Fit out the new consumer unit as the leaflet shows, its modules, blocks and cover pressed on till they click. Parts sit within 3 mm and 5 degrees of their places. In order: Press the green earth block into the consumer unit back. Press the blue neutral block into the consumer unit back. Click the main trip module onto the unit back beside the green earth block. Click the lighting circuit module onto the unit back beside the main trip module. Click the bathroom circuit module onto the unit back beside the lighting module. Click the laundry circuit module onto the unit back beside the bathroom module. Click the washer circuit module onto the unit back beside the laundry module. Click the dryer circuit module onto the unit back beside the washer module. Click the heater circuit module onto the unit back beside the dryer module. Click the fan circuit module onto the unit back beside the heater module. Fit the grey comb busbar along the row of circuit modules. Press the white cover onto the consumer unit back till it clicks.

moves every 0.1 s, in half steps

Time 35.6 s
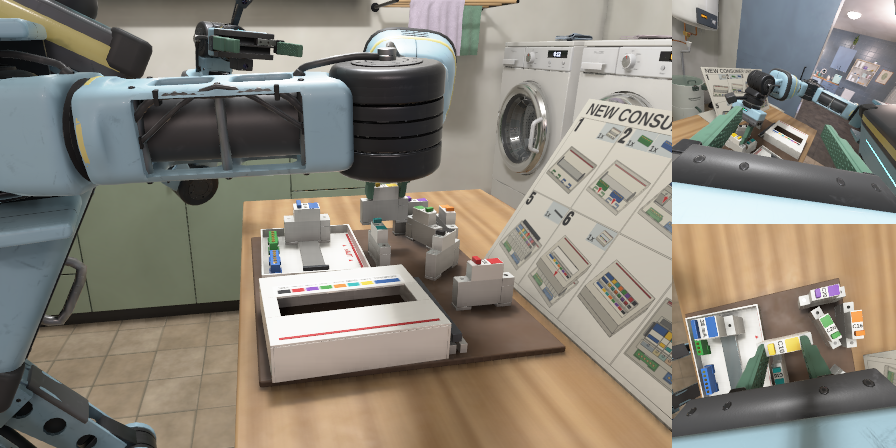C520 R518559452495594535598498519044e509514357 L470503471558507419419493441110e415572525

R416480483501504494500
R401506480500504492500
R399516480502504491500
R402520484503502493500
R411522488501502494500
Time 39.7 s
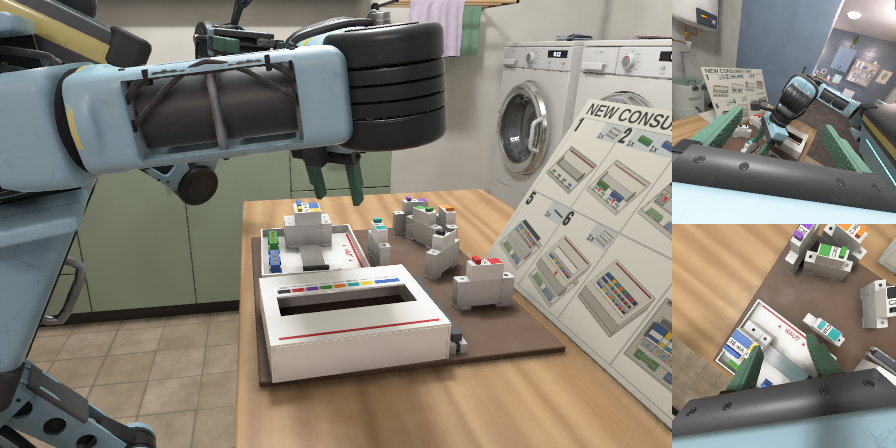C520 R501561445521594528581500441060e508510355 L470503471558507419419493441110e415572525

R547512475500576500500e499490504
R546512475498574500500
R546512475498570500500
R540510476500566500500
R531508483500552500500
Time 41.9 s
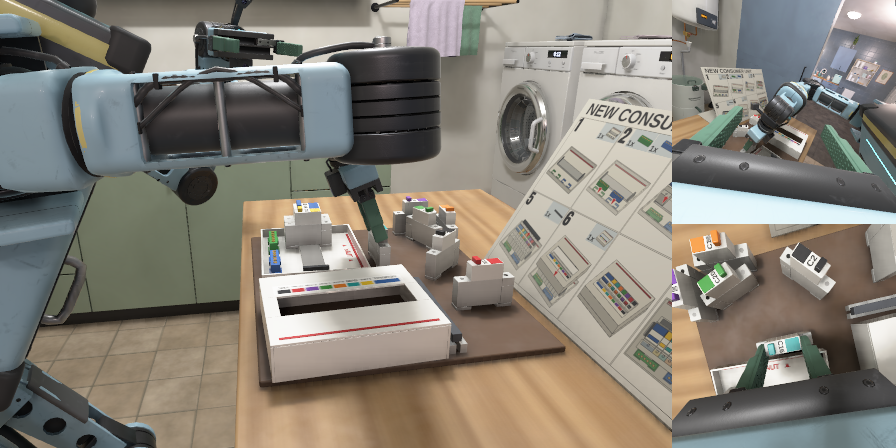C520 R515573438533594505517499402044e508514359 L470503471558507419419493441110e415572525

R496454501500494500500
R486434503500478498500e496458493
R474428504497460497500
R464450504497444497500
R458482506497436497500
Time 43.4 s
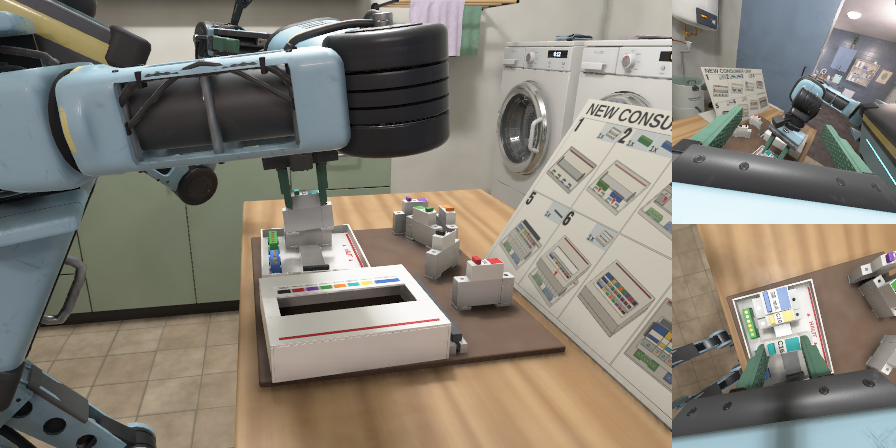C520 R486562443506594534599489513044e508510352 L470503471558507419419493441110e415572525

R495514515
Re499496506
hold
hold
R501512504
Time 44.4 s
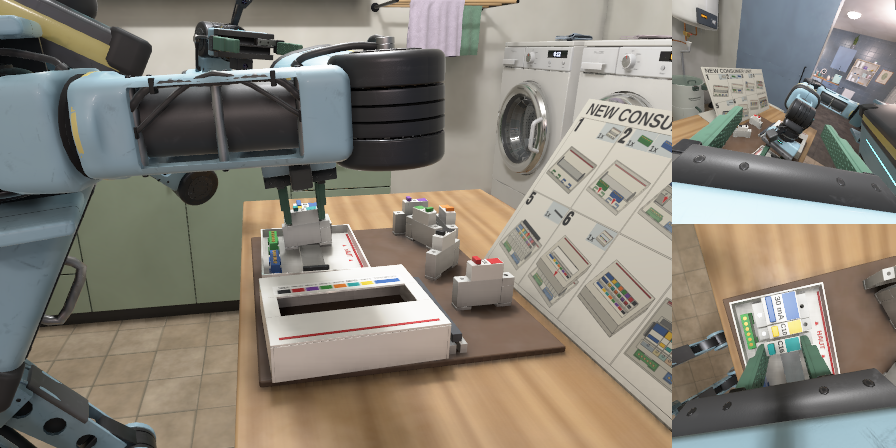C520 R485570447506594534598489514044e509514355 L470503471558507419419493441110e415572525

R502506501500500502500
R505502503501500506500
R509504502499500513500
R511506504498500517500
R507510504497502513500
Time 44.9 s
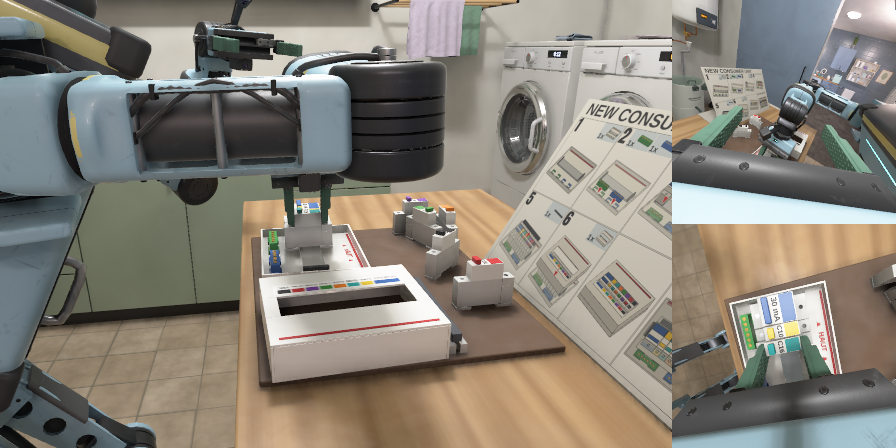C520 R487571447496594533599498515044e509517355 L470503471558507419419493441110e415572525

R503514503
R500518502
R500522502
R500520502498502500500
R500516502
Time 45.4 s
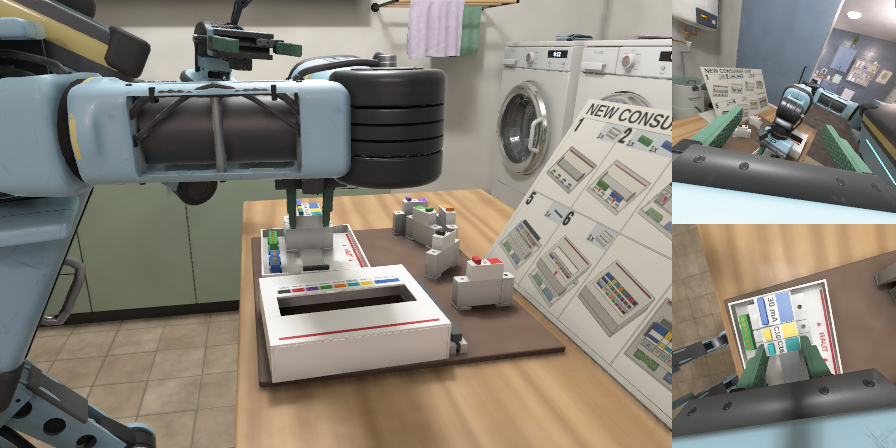C520 R487572447495594532599500515044e509518355 L470503470558507419419493441110e415572525

hold
hold
R500508502500502500500
R500502500502500500510
R500500500
R500492500
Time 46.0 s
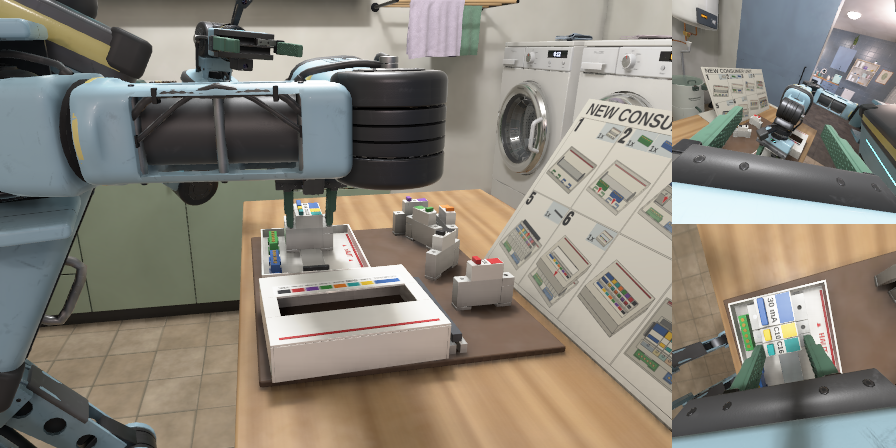C520 R487572448495594533599500515054e509518355 L470503471558507419419493441110e415572525

R500476500
R502458501498498499500e499468504
R519440504494486493500
R541430507491472488500
R566454511486456483500
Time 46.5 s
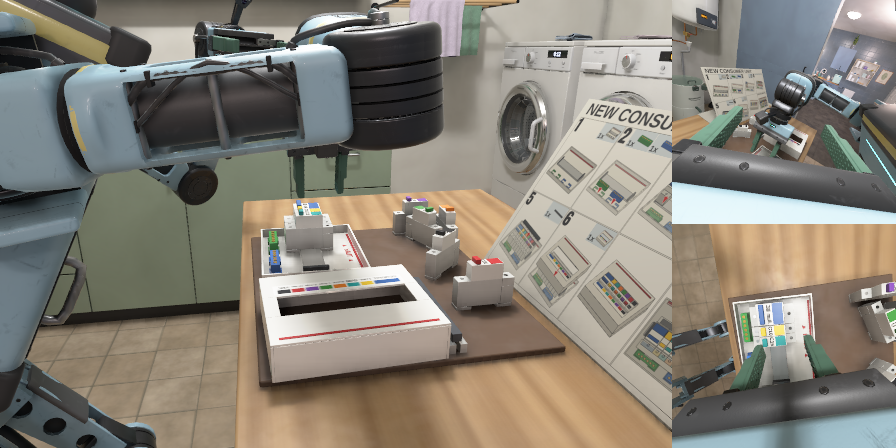C520 R494557449497596528595494530054e508509357 L470503471558507419419493441110e415572525

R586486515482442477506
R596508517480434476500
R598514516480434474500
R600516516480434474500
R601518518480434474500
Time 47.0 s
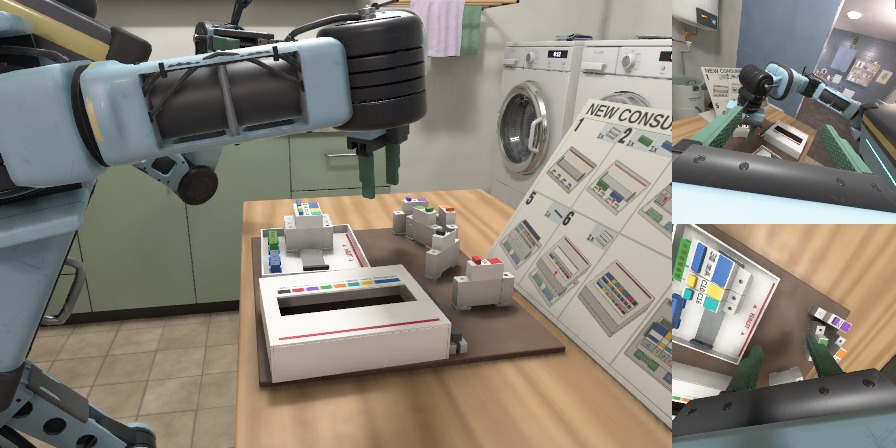C520 R517559453507599511562487577060e507508370 L470503471558507419419493441110e415572525

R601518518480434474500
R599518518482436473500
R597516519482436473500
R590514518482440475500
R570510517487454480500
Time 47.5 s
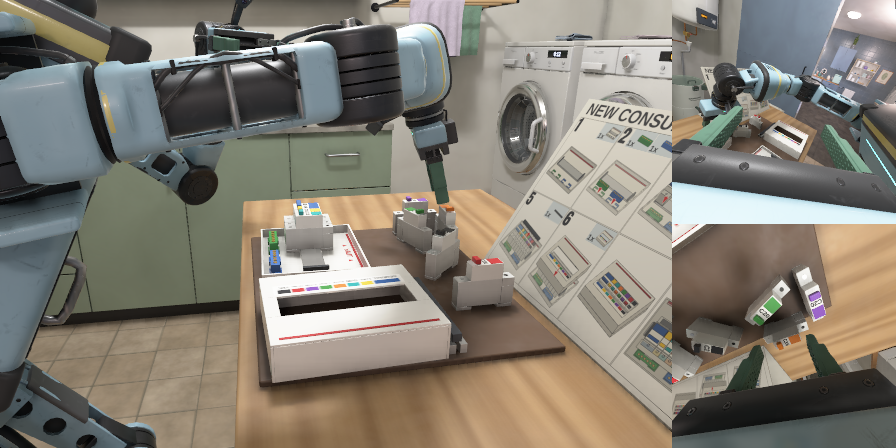C520 R544563457526597502505496600060e503509384 L470503471558507419419493441110e415572525

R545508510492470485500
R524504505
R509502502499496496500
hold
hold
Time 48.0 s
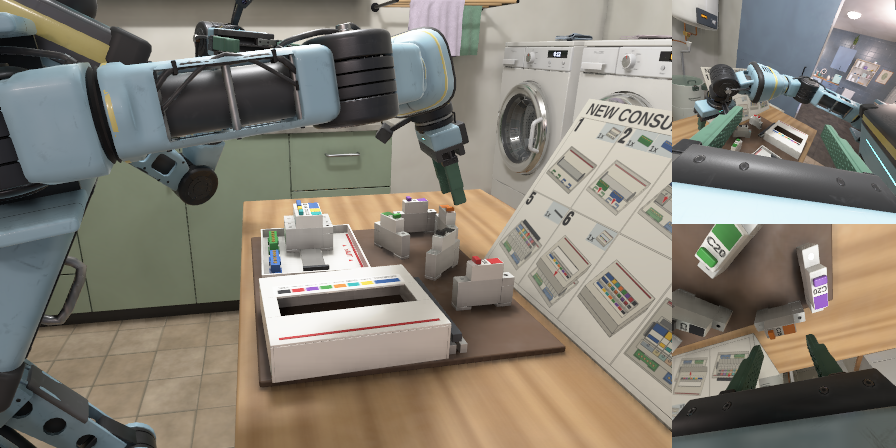C520 R550565459532595503491500600060e502510387 L470503471558507419419493441110e415572525

hold
R500500498
R500506498
R500518498
R500528498
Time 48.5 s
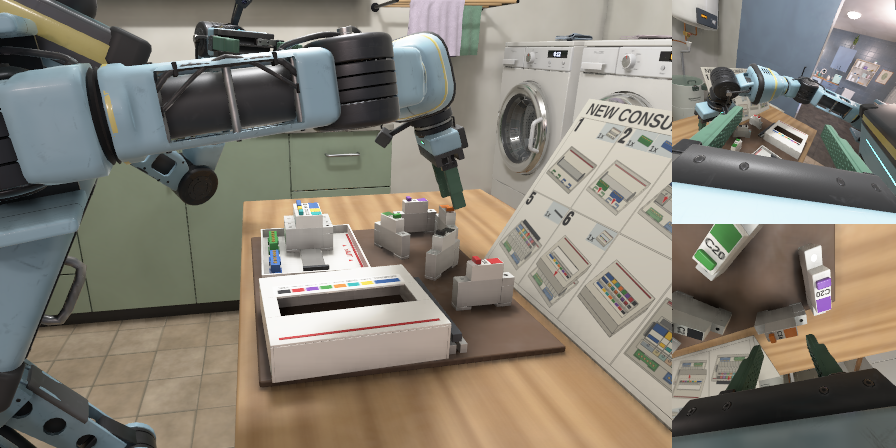C520 R550567459532595503491500600060e502511386 L470503471558507419419493441110e415572525

R500530498
R500528500
R500524500
R500516500500500500475
R500508500
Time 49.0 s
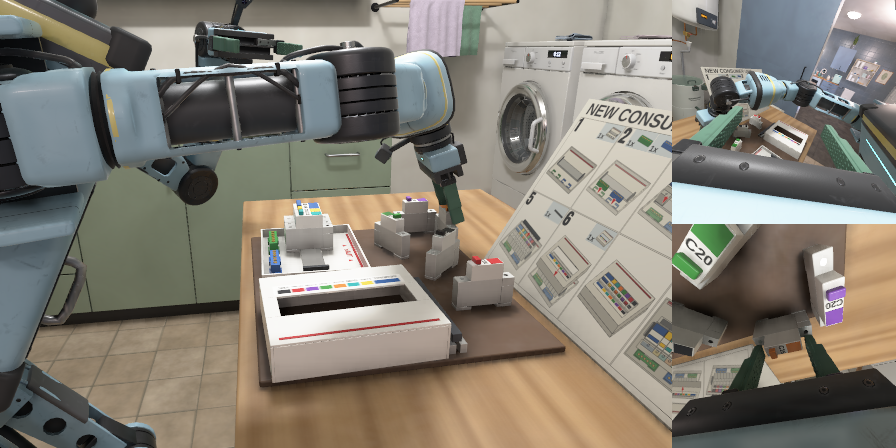C520 R550573458532595503491500600049e502515386 L470503471558507419419493441110e415572525

hold
hold
R500492500
R500474500
R500448500
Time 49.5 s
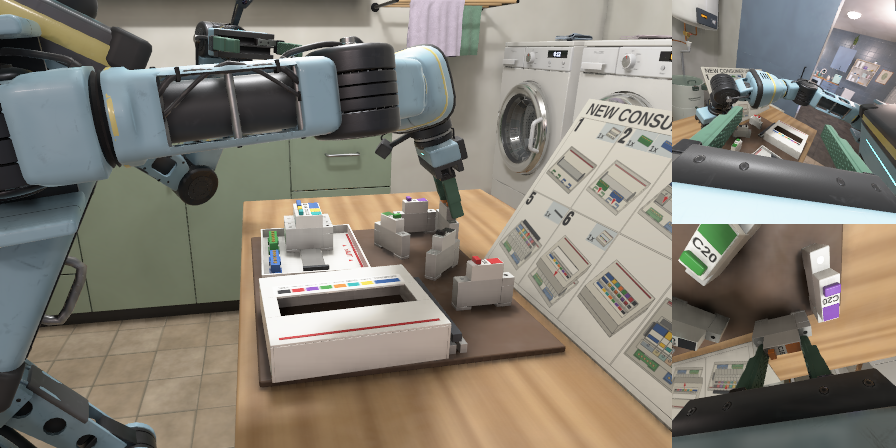C520 R550570458532595503491500600044e502514386 L470503471558507419419493441110e415572525

R498422500
R491406498500506500500
R479406490500514500500e494440491
R459424481502528500500
R433456468503548497500
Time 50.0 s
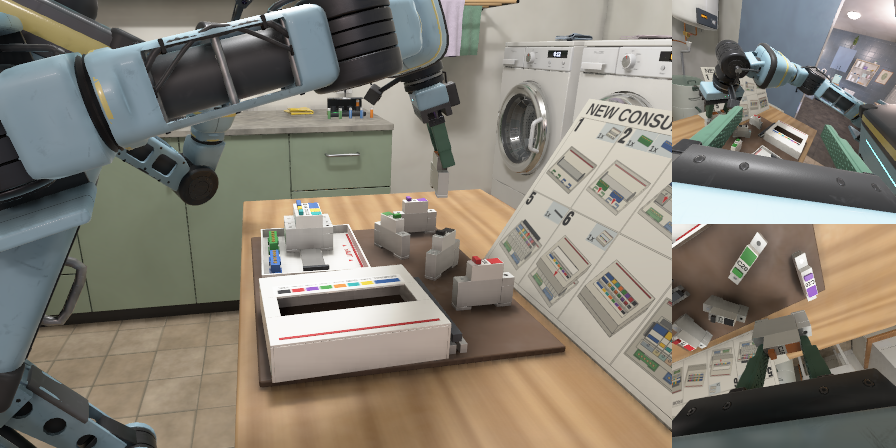C520 R543547455533594499508499600044e501500384 L470503471558507419419493441110e415572525

R415486460503562497500
R408508458503566497500
R408518458504566499500
R406520456504566499500
R406520456501568498500
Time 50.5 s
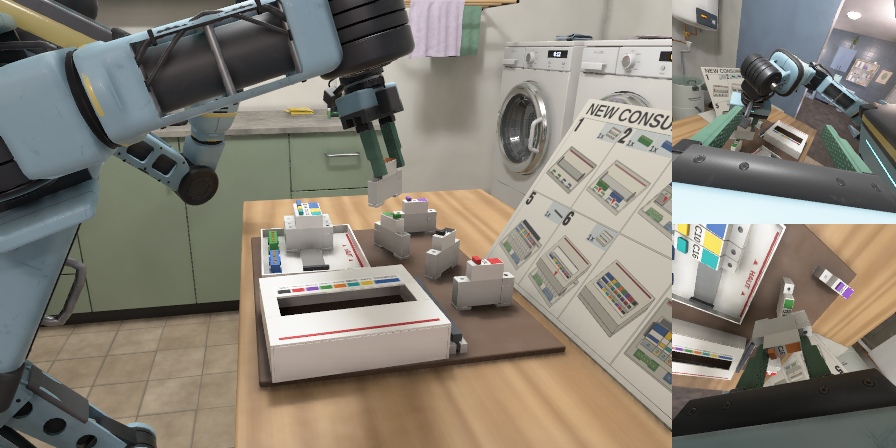C520 R518550444530594483564493577044e503496376 L470503471558507419419493441110e415572525

R404520459501568498500e498488492
R405522461504566499500e493472496
R402522459504568499500
R409528470503562497500
R422540493503552497500
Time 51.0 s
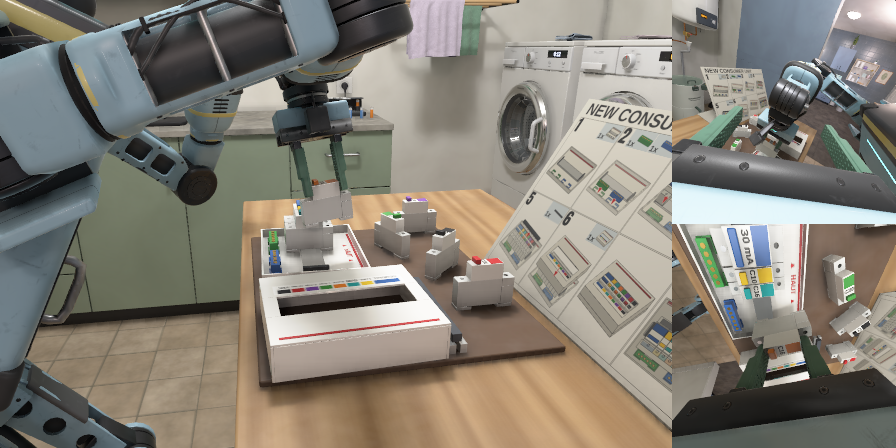C520 R493556434519594472596489526044e502492375 L470503471558507419419493441110e415572525

R442546514502536500500
R470538523500516502500
R490526521
R498510511
hold
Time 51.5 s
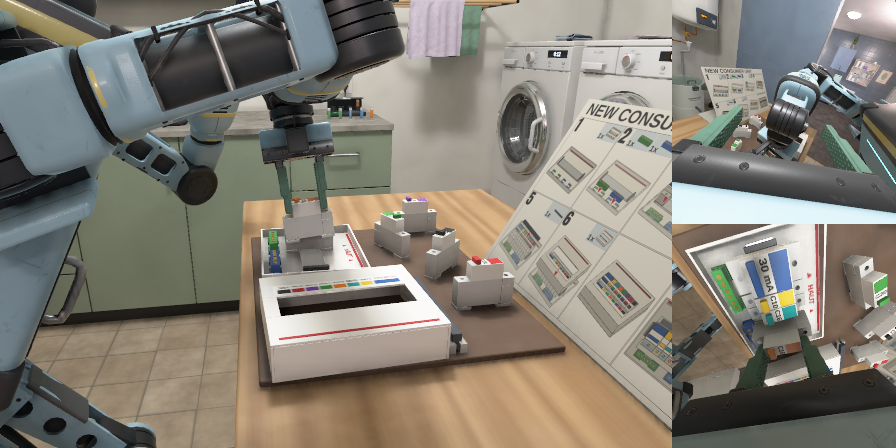C520 R487564438515594471598489515044e501497382 L470503471558507419419493441110e415572525

hold
R500500500
R499506502500502500500
R497520507
R498528511
R498524509
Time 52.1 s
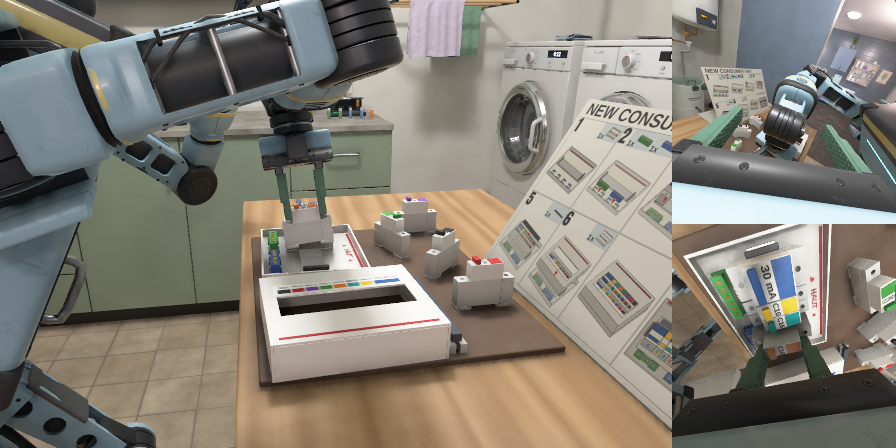C520 R486567439514594471598489514044e501499384 L470503471558507419419493441110e415572525

R499518506
R501514504
R502508501
R504502501500500502500
R507504503499500506500
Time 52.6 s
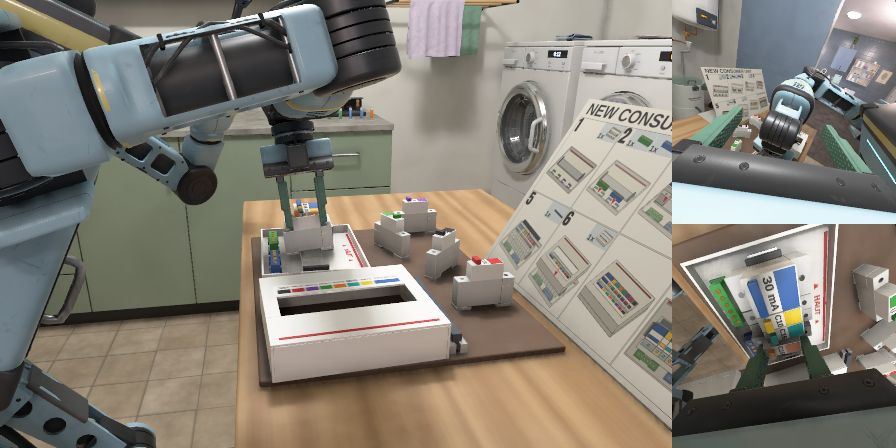C520 R486570441513595471598490514044e501501385 L470503471558507419419493441110e415572525

R509506504497500515500
R509510504497500515500
R505514505500500508500
R503518503500500502500
R501522504
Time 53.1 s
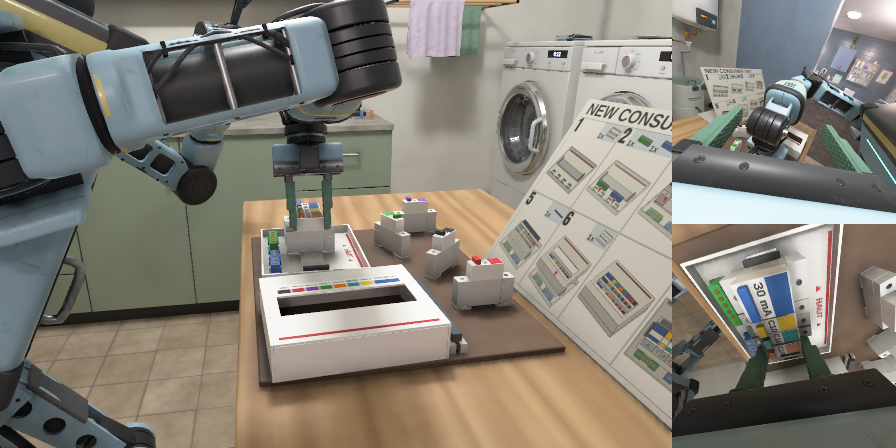C520 R488572441505594468599500514044e501504385 L470503470558507419419493441110e415572525

R501520504
hold
hold
R500512502
R500506502504500499510
R500502502
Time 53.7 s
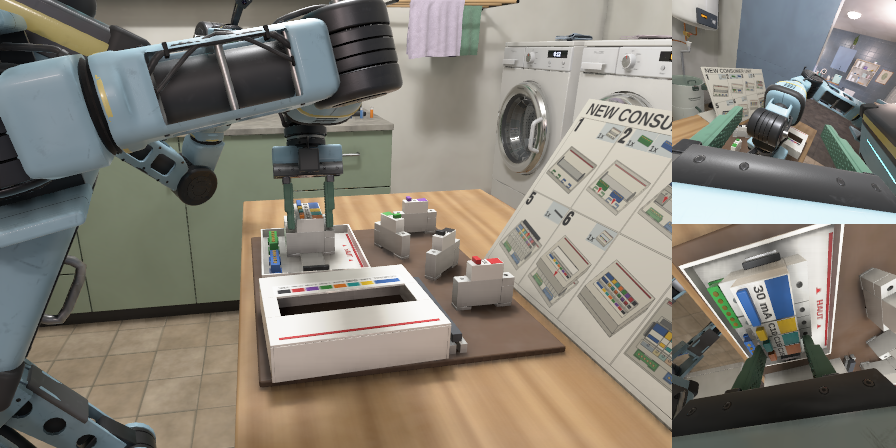C520 R488572441505595468599500514051e501504385 L470503471558507419419493441110e415572525

R500494500
R500476498
R500456500500498500500e497470497
R509430502500490500500e491458498
R520416506500480500500e490452492
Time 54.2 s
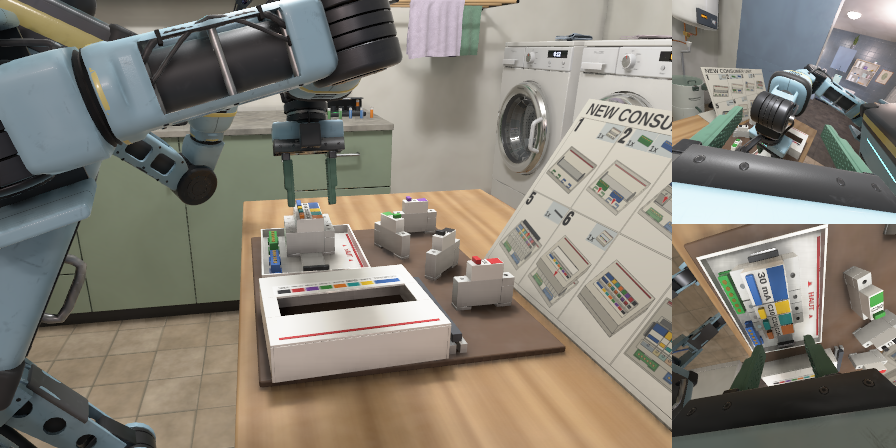C520 R489560442507595469598499520054e501498384 L470503471558507419419493441110e415572525

R542438511500458500500
R562468519500434500500
R573498522498424500500
R575516522500424500500
R575520522500422500500
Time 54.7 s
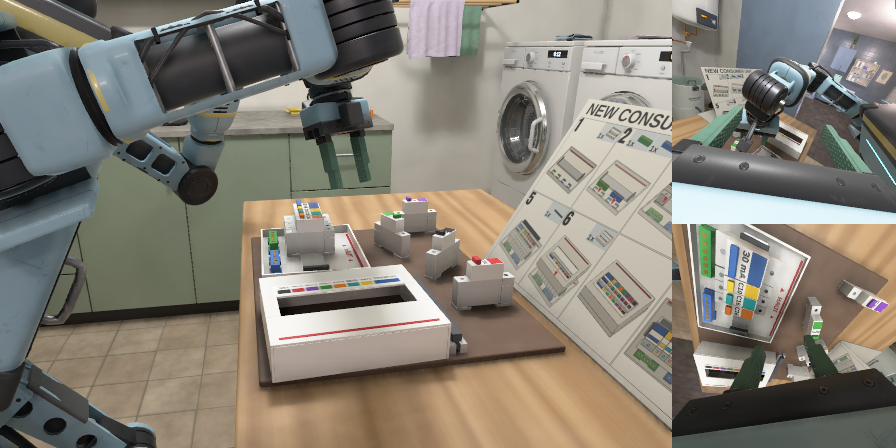C520 R505555446522595477573500569054e501496382 L470503471558507419419493441110e415572525

R573520524500422500500
R571520525500424500500
R569520525500424500500e510514479
R569522525500422500500e512516479
R567520525500422500500e510524481
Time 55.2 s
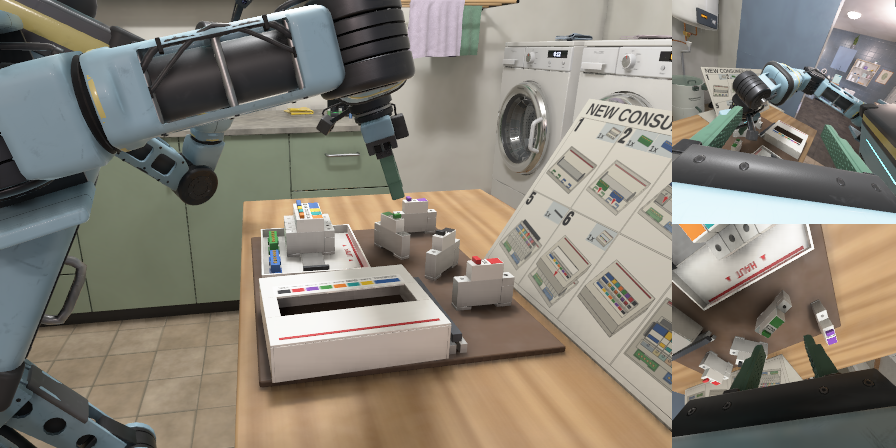C520 R527561454532595499500501600054e503501378 L470503471558507419419493441110e415572525

R567520523500426500500e510528481
R561518523502430501500e507522488
R545512518502446500500e505518495
R529504512502464500500
R512508506500482500500
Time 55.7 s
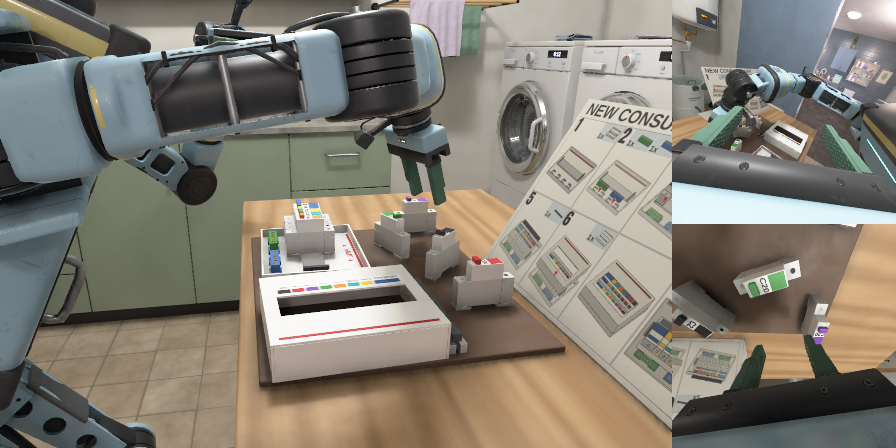C520 R539565458528595515452500588054e505507375 L470503471558507419419493441110e415572525

R504502501
hold
hold
R484500491500500500506
R467500483
R449500473
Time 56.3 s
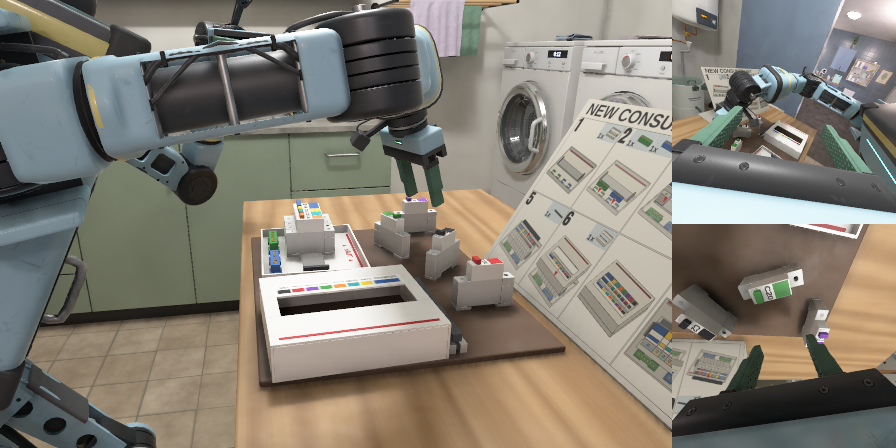C520 R536565457528595515451500587060e506506373 L470503471558507419419493441110e415572525

R439500467500498500500
R448500471
R465500481
R482502492
hold
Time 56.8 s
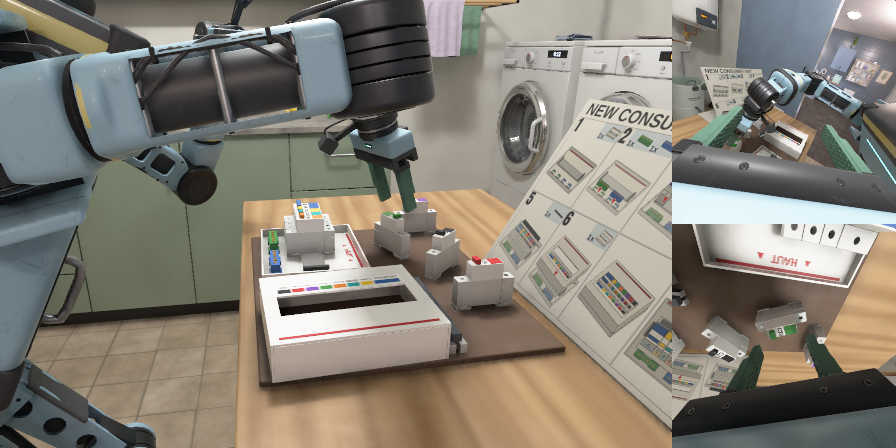C520 R524565450528595516450500587060e507505365 L470503471558507419419493441110e415572525

hold
R500512500
R500526500
R500530500
R500526500
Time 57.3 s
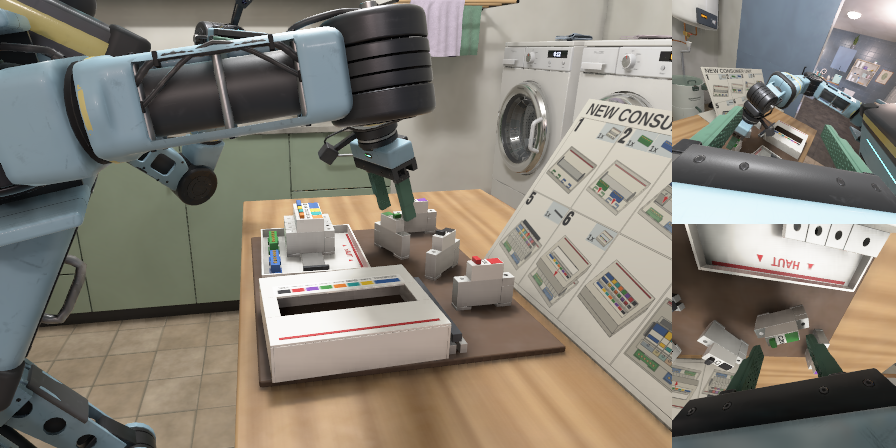C520 R524569450528595516450500587060e507507365 L470503471558507419419493441110e415572525

R500524500
R500520500500500500475
R502510500
R500504500
hold
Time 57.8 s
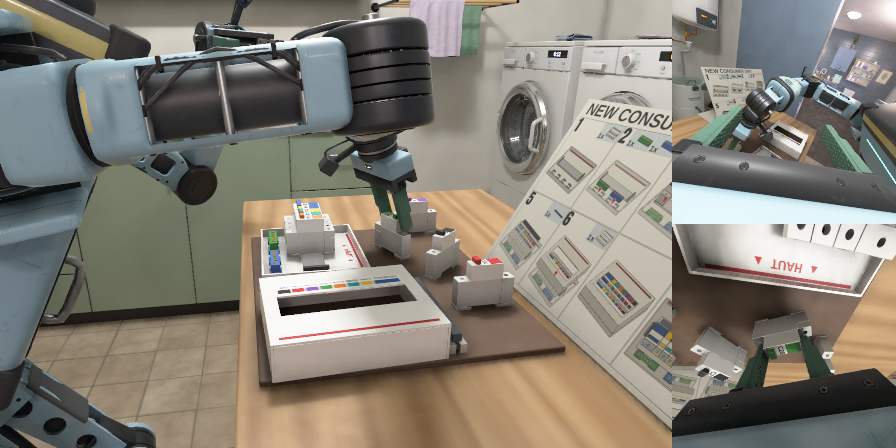C520 R524573450528595516450500587044e507509366 L470503471558507419419493441110e415572525

R500496500
R495472497500508500500
R488448493500520500500
R476452483501542498500
R461472474503562497500e495468505
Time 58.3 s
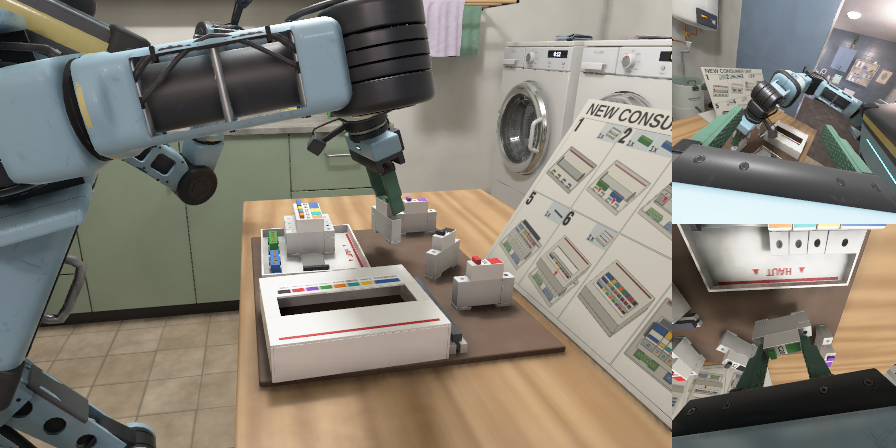C520 R520565448532594510472500596044e507504366 L470503471558507419419493441110e415572525

R456484469504570499500e494474508
R455490467504572499500
R455492467503574497500
R454494470503574497500
R454494470506572499500
